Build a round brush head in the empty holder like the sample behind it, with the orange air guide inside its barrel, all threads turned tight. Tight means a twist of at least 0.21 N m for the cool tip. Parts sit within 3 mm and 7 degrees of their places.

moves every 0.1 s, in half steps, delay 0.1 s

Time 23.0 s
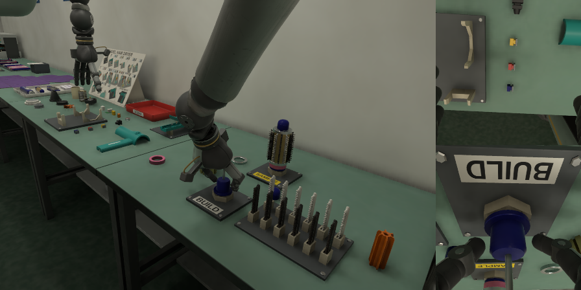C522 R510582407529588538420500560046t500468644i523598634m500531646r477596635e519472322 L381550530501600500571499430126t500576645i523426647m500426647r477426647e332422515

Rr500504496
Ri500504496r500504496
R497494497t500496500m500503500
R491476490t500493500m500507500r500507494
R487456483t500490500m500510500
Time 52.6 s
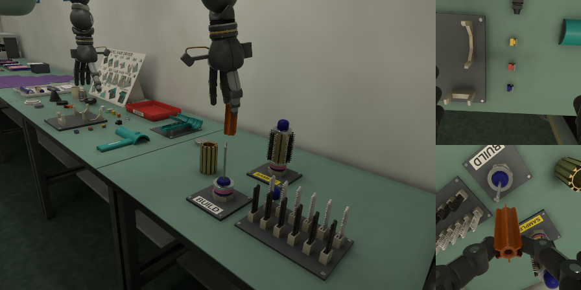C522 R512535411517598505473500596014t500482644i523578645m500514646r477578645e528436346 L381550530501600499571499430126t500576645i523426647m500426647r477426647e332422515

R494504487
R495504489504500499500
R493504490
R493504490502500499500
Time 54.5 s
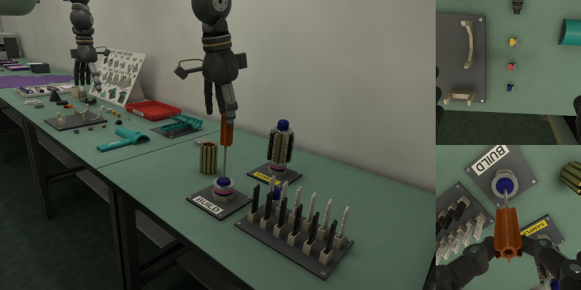C522 R510540407519598508473498596014t500482644i523578645m500514646r477578645e528440342 L381550530501600500571499430126t500576645i523426647m500426647r477426647e332422515

R499546496
R499566498
R500574500e503536520
R499566498e500534516
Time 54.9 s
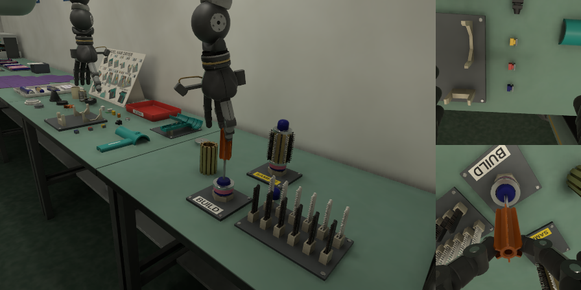C522 R510553407519598507473498596014t500482644i523578645m500514646r477578645e528447345 L381550530501600500571499430126t500576645i523426647m500426647r477426647e332422515

R499546498e501522512
R497524497
hold
hold
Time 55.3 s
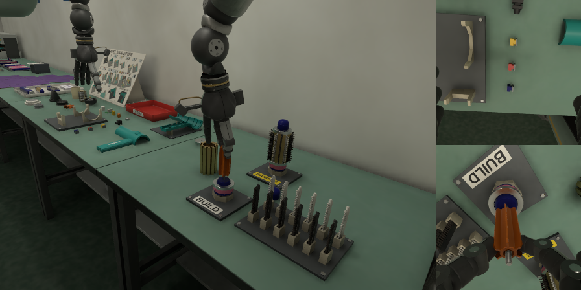C522 R510560407519598507473498596014t500482644i523578645m500514646r477578645e528450347 L381550530501600500571499430126t500576645i523426647m500426647r477426647e331422515

hold
R499514498t500505499m500491497
R499526498t500502500m500497499
R499520498t500499500m500501500
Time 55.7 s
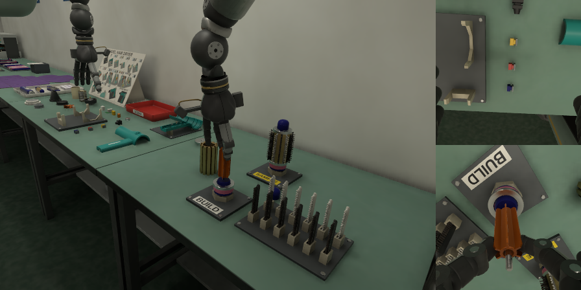C522 R510563407519598508473498596015t500482645i523578645m500514646r477578645e528452348 L381550530501600499571499430126t500576645i523426647m500426647r477426647e331422515

hold
Rm500501500
Rt500499500m500501500
Rt500497500m500503500
R499494498
R499478498t500493500i500506497m500508500r500506497
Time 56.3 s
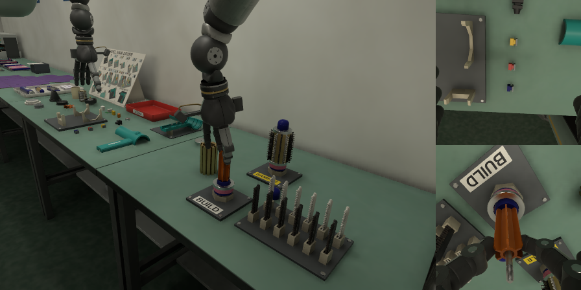C522 R510564407519598508473498596019t500480644i523578645m500517646r477578645e528452348 L381550530501600500571499430126t500576645i523426647m500426647r477426647e331422515

R499464498t500491500i500514492m500511500r500514492
R499454498t500488500i500519488m500512500r500514492
R498452501500496500500t500487500i500517488m500512500r500513492
R497454505499488502500t500487500i500512491m500512500r500512492
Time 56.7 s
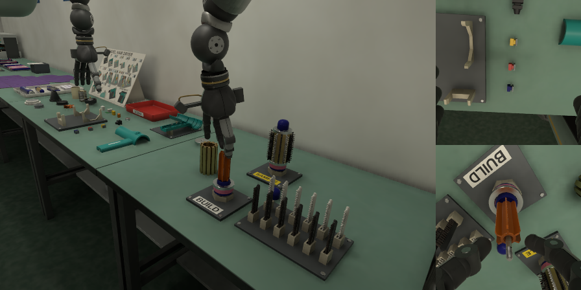C522 R510556407519598508473497596039t500471645i523592637m500527646r477590639e528448345 L381550530501600500571499430126t500576645i523426647m500426647r477426647e331422515

R495462520497476505500t500487500i500508494m500512500r500510492
R489476549497466505500t500488500m500512500r500508494e504482543
R483490571495460505500t500492500e502484574
R479498587496454507500r500504496
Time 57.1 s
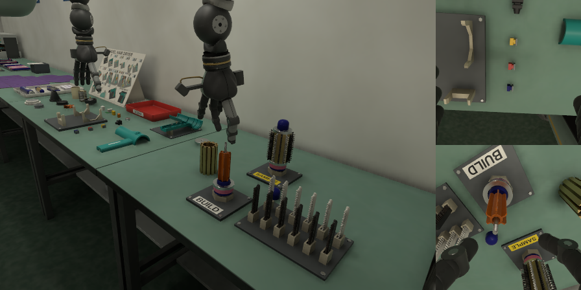C522 R508549414514599509455498589066t500457645i523603629m500541646r477599632e528443352 L381549529501600500571499430126t500576645i523426647m500426647r477426647e332422515

R476502592494450508500m500502500
R476504592494448508500
R478514583493448506500r500504496
R481534572491444507500r500504496e478512593
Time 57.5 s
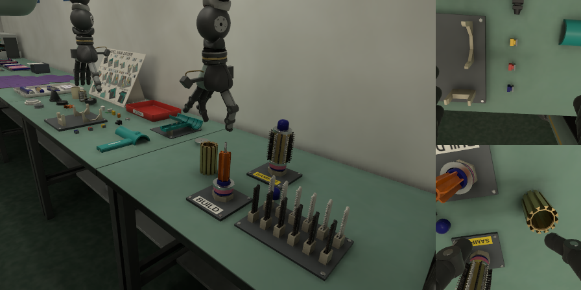C522 R503550434505600508425499567072t500454645i523602629m500544646r477599632e526444372 L381550530501600499571499430126t500576645i523426647m500426647r477426647e331422515

R487550556491444505500e476518586
R493556533493452504500e479526564
R496552514495462504500
R499540502496474501500
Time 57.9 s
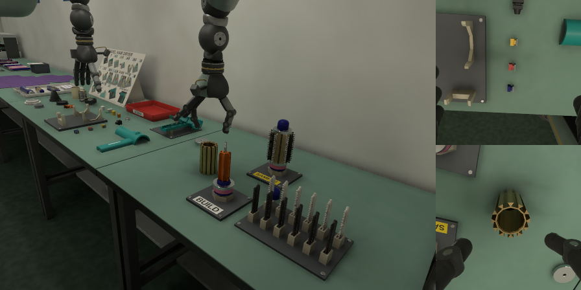C522 R500561445500600501406500534072t500454645i523602629m500544646r477600632e522449386 L381550530501600499571499430126t500576645i523426647m500426647r477426647e331422515

R499528496498484501500
hold
hold
hold
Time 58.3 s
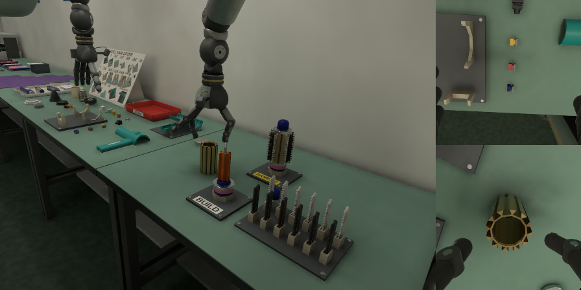C522 R500566445499600500403499524072t500454645i523602629m500544646r477600632e521451388 L381550530501600500571499430126t500576645i523426647m500426647r477426647e331422515

R499516496501498498500t500503500m500497500r500503497
R496534495t500505500m500495500
R496540493
R498532494t500505500m500495500
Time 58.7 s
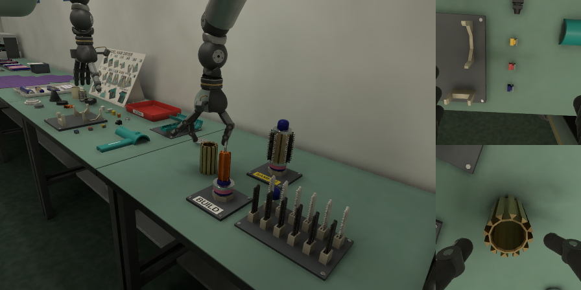C522 R500571444500600500403500523067t500457645i523602629m500541646r477599632e520454389 L381550530501600499571499430126t500576645i523426647m500426647r477426647e331422515

R501518498t500505500m500495500
R499504498t500505500m500495500
Rt500505500m500495500
Rt500505500m500495500
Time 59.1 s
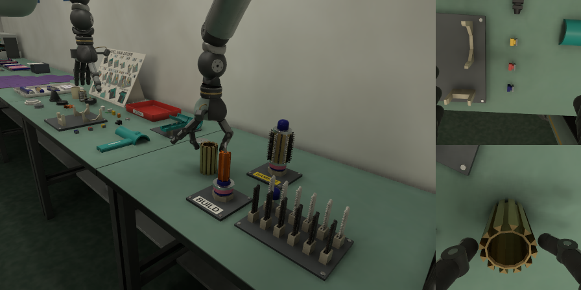C522 R500574444500600500403500523057t500462645i523602629m500536646r477599632e520456389 L381550530501600499571499430126t500576645i523426647m500426647r477426647e331422515

Rt500505500m500495500
Rt500505500m500495500
Rt500499500m500495500
Rt500503499m500494499r500503497
Rt500507499i500497503m500488498r500501500
Rt500512498i500493506m500484496r500497503
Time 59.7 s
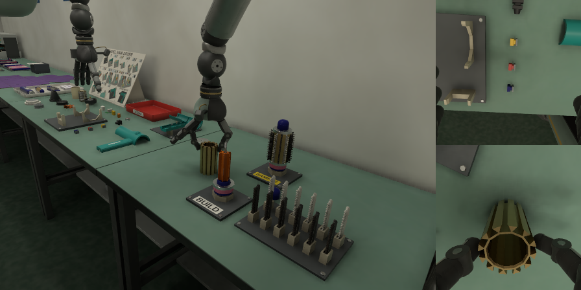C522 R500574444500600500403500523048t500465645i523602630m500531647r477599633e520456389 L381550530501600499571499430126t500576645i523426647m500426647r477426647e331422515

Ri500492506r500494504
Rt500513498i500493506m500484496r500494505
Ri500494505r500493505
R499496498500498500500i500493504m500483496r500493504
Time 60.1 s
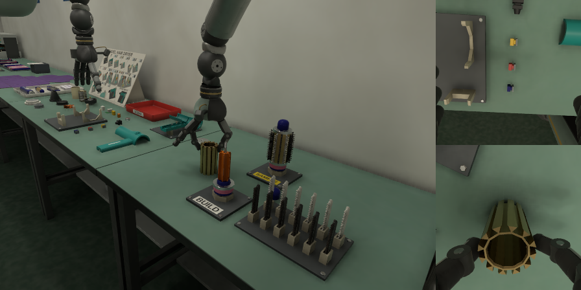C522 R500574444500600500403500523046t500466645i523594636m500530647r477593637e520456389 L381550530501600499571499430126t500576645i523426647m500426647r477426647e331422515

R499476498500494500500r500494504
R499448498500486500500i500497502r500494503
R501418498502474499500r500493504e508438492
R501396496500464500500r500495503
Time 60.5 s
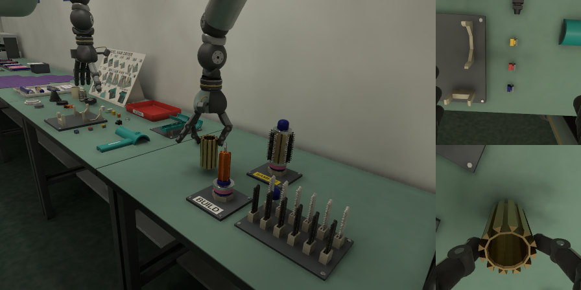C522 R500564444501600501401501512046t500467645i523585642m500530647r477585642e521449388 L381550530501600499571499430126t500576645i523426647m500426647r477426647e331422515

R503384489501456502500r500495502
R506382477501452502500
R512390455500446500500e507420444
R520402432500438500500r500497501e506426426
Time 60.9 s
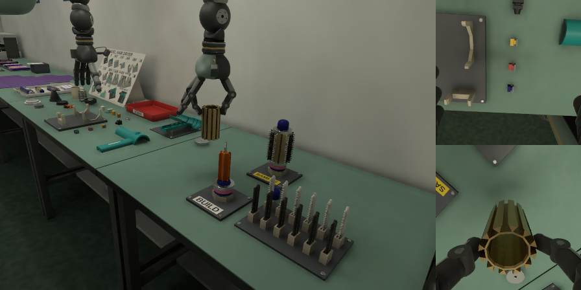C522 R502537438500600501404501471046t500467645i523586642m500530647r477580644e523431378 L381550530501600499571499430126t500576645i523426647m500426647r477426647e331422515

R527436405498438501500e511452406
R531468389500442500500
R531490387500450500500e514512382
R528498401500460500500e508524394
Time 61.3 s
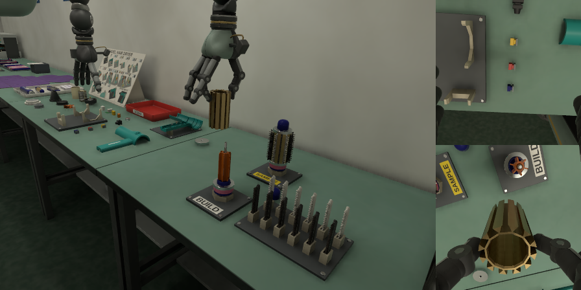C522 R507531418500600501421501438046t500467645i523587642m500530647r477578645e526426354 L381550529501600499571499430126t500576645i523426647m500426647r477426647e331422515

R521508426498468501500
R512512453498474501500
R504508478
R500502494500496500500
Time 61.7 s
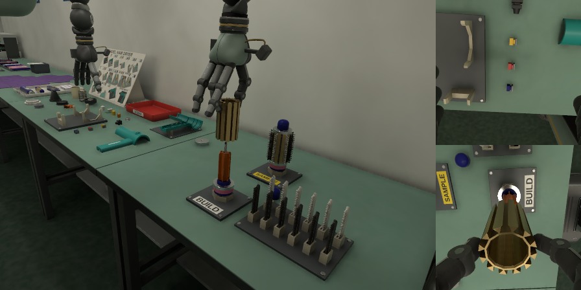C522 R511533407499600501434500425046t500467645i523587642m500530647r477578645e526429342 L381550529501600500571499430126t500576645i523426647m500426647r477426647e331422515

hold
hold
R499516498498500499500
R499534498e507526519
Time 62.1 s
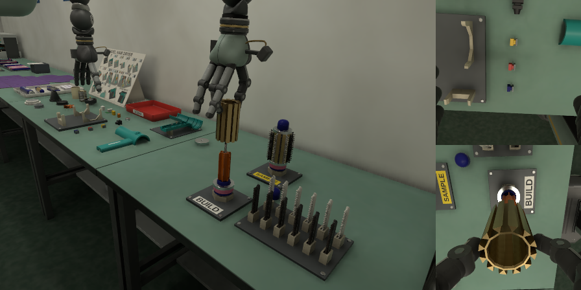C522 R511534407500600500435500424046t500467645i523587642m500530647r477578645e526429343 L381550529501600500571499430126t500576645i523426647m500426647r477426647e331422515

R499540498e507534510
R499536496e505532505
R499538496
R497544497e505536509
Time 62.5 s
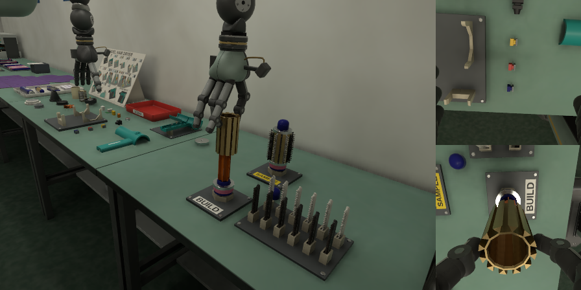C522 R511543407500600499435499424046t500467645i523587642m500530647r477578645e527436345 L381550530501600500571499430126t500576645i523426647m500426647r477426647e331422515

R498556499e505546511
R499566498
R499558498
R499542498
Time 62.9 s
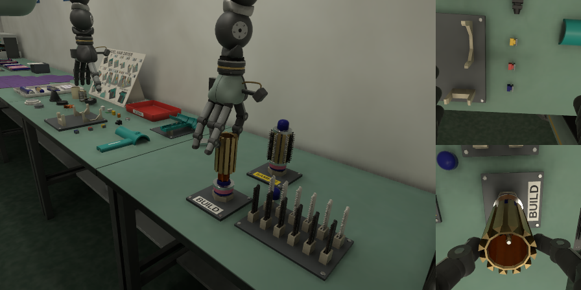C522 R511556407500600499435499424046t500467645i523587641m500530647r477578645e528445347 L381550530501600500571499430126t500576645i523426647m500426647r477426647e331422515

R499528498
R499520496
hold
hold
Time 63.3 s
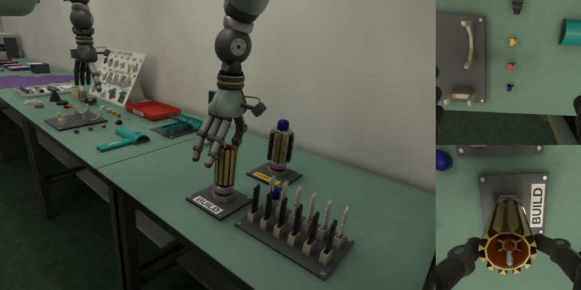C522 R511561407500600499435500424046t500467645i523587641m500530647r477578645e528448348 L381550530501600500571499430126t500576645i523426647m500426647r477426647e331422515

R498498499
hold
R499500498t500509498i500501499m500487497
R499502498t500503499i500501500m500495499
R499504498t500499500m500501500
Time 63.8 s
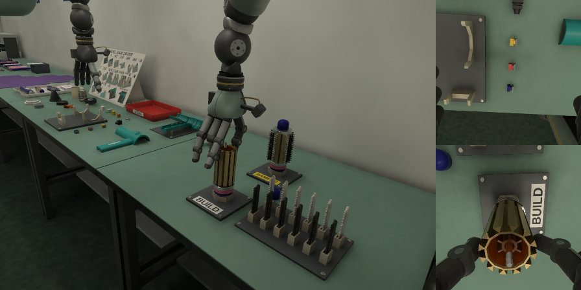C522 R511561407500600499435500424048t500466645i523586642m500531647r477578645e528448348 L381550530501600500571499430126t500576645i523426647m500426647r477426647e331422515

R499504498i500501499
Rt500499500m500501500
Rt500499500
Rt500497500m500502500
Rt500493500i500506497m500506500r500508496
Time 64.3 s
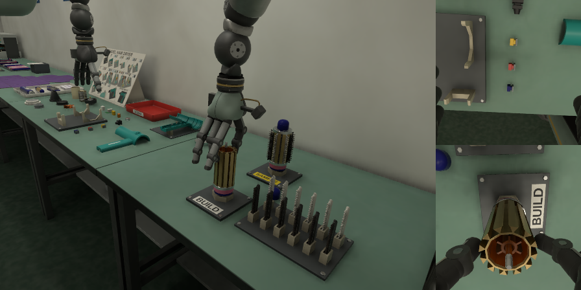C522 R511562407500600499435500424051t500464645i523586641m500533647r477578645e528448348 L381550530501600500571499430126t500576645i523426647m500426647r477426647e331422515

R499496498t500494500i500511493m500506500r500514493
R499478498t500497500i500512491m500504500r500518490
R499462498i500511492r500516490
R499456498i500507494r500512491
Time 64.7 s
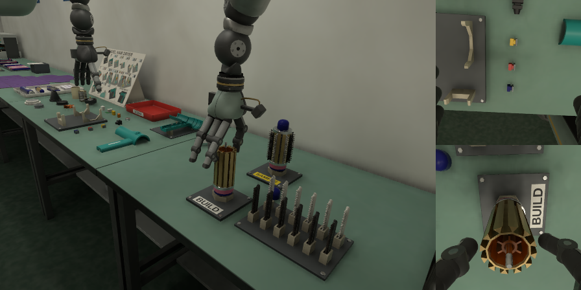C522 R511559407500600500435500424061t500460645i523596635m500538647r477592638e528446347 L381550530500600499571499430126t500576645i523426647m500426647r477426647e331422515

R499462498i500505496
R498476499r500504496
Rr500503497
Rr500504497
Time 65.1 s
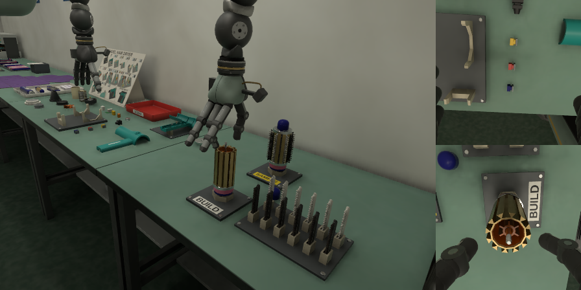C522 R510553407500600500435500424061t500460645i523603629m500538647r477599632e528444346 L381550529501600500571499430126t500576645i523426647m500426647r477426647e331422515

hold
R499498498500498500500t500502500m500498500r500503497
R501494498500488500500t500505500m500495500
R504488493498476501500t500509500m500491500
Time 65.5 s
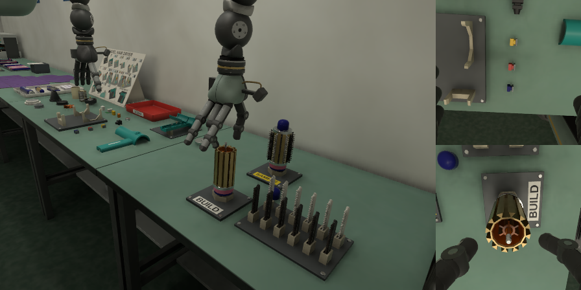C522 R511553407500600499436499423060t500460645i523602629m500538647r477602629e528444346 L381550530501600500571499430126t500576645i523426647m500426647r477426647e331422515

R512488478498460501500t500511500m500489500e498486486
R525492464499446502500t500512500m500488500
R536498450497434503500t500512500m500488500e495508452
R541504441496428501500t500512500m500488500e492514450
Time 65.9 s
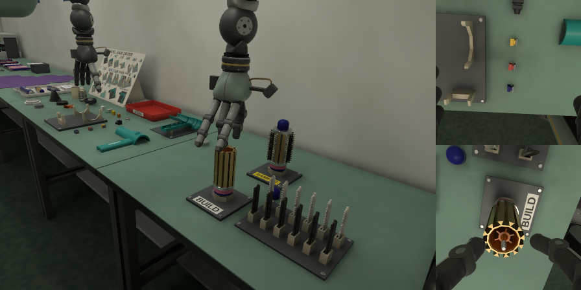C522 R515551401499600498465498406037t500471645i523602629m500526647r477602629e527443339 L381550530501600499571499430126t500576645i523426647m500426647r477426647e331422515

R541510439496426501500t500502499m500497499e492504457
R539514445496426499500t500505498i500499501m500492497r500498502e492510465
R531522456496426499500t500502500i500500499m500497500r500501500e494520473
R523532464496424499500t500504501e497518482
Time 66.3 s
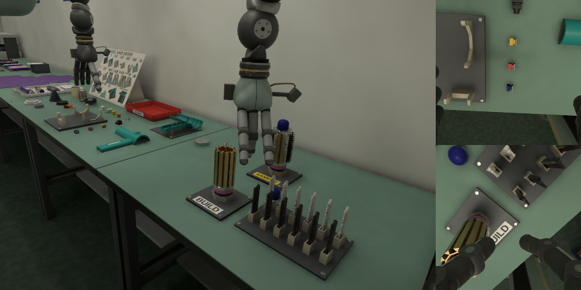C522 R523554389501600494519494402021t500478644i523602630m500517645r477602630e525445330 L381550529501600500571499430126t500576645i523426647m500426647r477426647e331422515

R516538475498430499500i500501499m500499501e499520496 Le507498502
R510546483497436497500t500504500e500526500
R504538491497450497500t500504499i500502498m500493498r500499500e501526504
R499528496499466498500t500502500i500503497m500499500r500501499e501516510
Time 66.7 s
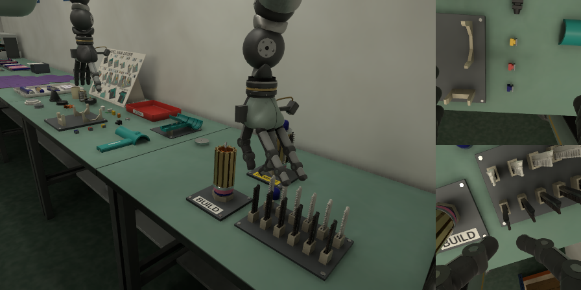C522 R527563385506600493563491423016t500482645i523600631m500515646r477602630e525450329 L381550530501600500571499430126t500576645i523426647m500426647r477426647e331422515

R498514499500482500500i500503497r500502498
Rm500503501
hold
hold
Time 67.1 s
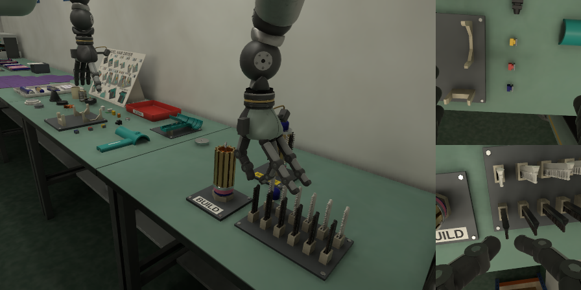C522 R527565385507600493572490431014t500483645i523600632m500514646r477600631e525451329 L381550530501600500571499430126t500576645i523426647m500426647r477426647e332422515

R499512498t500504500i500503497m500497500
R499524498t500505500m500495500
R499528496t500505500
R501522496502502499500t500505500m500495500r500502498
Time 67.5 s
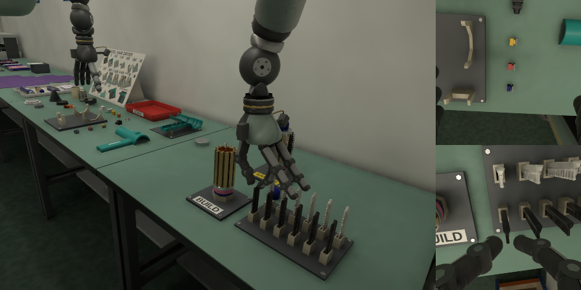C522 R527569385507600493571490431007t500487645i523600632m500511647r477600631e525452331 L381550530501600500571499430126t500576645i523426647m500426647r477426647e332422515

R499512496t500505500i500503497m500495500
Rt500505500m500495500
R498500499t500503500m500498500
Rt500503498i500503497m500495497
Rt500506497i500499500m500490495r500499500
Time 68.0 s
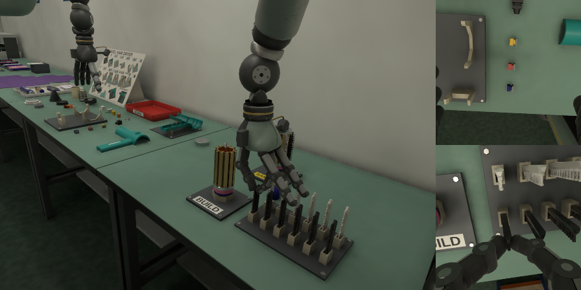C522 R527571384507600494571491430000t500490645i523599632m500509647r477600632e525453331 L381550529501600500571499430126t500576645i523426647m500426647r477426647e332422515

Ri500496503m500489495r500495504
R499486498t500506497i500494504r500493505
R499462498i500496503r500495504
R500432500500492500500i500498502r500497502
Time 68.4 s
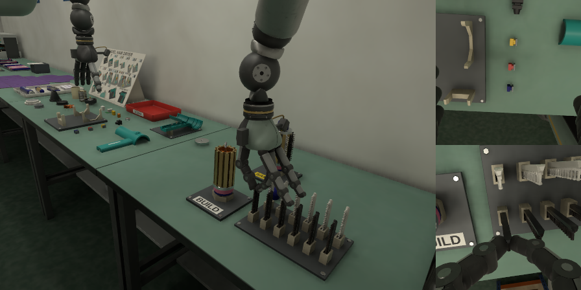C522 R527568384507600494571491430000t500491645i523590639m500507646r477590639e525452329 L381550530500600500571499430126t500576645i523426647m500426647r477426647e332422515

R498410501500478500500r500499500
R490392507500464500500
R474382520500452500500i500499500r500497502e495454489
R452396536498446501500i500498501r500494503
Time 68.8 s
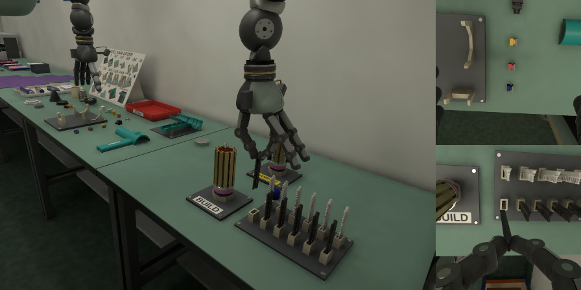C522 R524546386508600496586491450000t500491645i523589640m500507646r477589640e523444323 L381550529500600500571499430126t500576645i523426647m500426647r477426647e332422515

R432428554498448499500i500497502
R429462557498458501500i500495503r500496502
R443486547498472501500r500496502e516480570
R464498527501484502500i500498501r500496502e507482548
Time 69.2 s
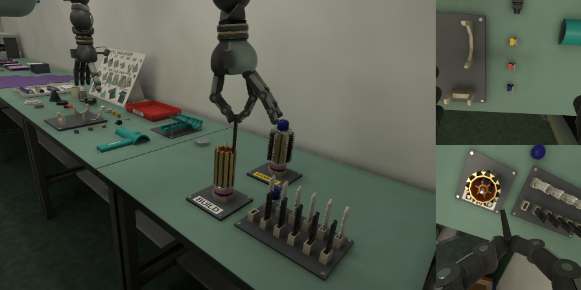C522 R511536398510599497597490478000t500491645i523585642m500507646r477583643e526438336 L381550530500600499571499430126t500576645i523426647m500426647r477426647e332422515

R484500509i500499500
Ri500499500r500497501
hold
Ri500497502r500498501
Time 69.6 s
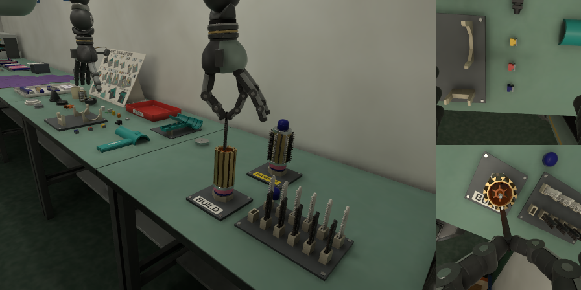C522 R509536399509600498598490481000t500491645i523583643m500507646r477578645e527437338 L381550529501600500571499430126t500576645i523426647m500426647r477426647e332422515

Ri500496502
hold
R501498502i500499500
Ri500499500
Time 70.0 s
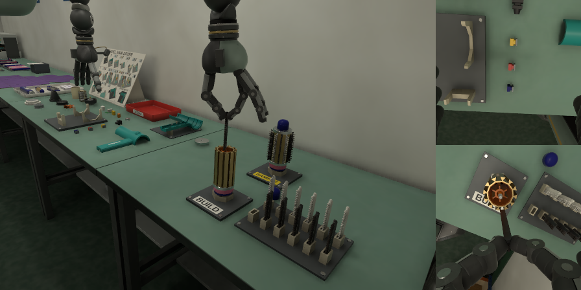C522 R509536399509600498598491481000t500491645i523579645m500507646r477577645e527437338 L381550530501600499571499430126t500576645i523426647m500426647r477426647e332422515

hold
Ri500498501
hold
R499500498
R497506497499498498500
R496514495
R496518495499498498500
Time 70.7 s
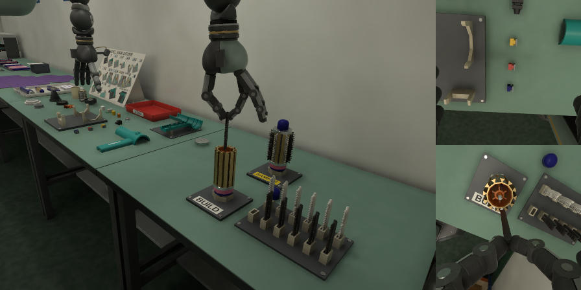C522 R509537399510599498598490482000t500491645i523578645m500507646r477577646e527437339 L381550530501600500571499430126t500576645i523426647m500426647r477426647e332422515

R499522496
R499530498
R499540498
R498550499
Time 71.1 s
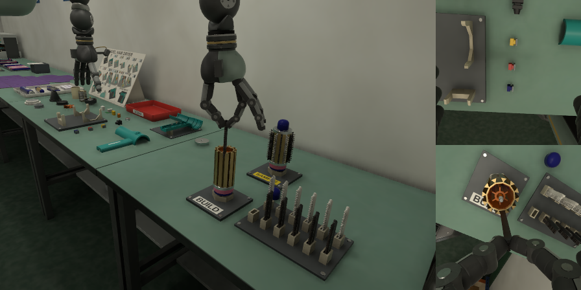C522 R509543399511599498598489483000t500491645i523578645m500507646r477577646e527441340 L381550530501600500571499430126t500576645i523426647m500426647r477426647e332422515

R499556496
R499550498500500500500
R499540498
R498522499
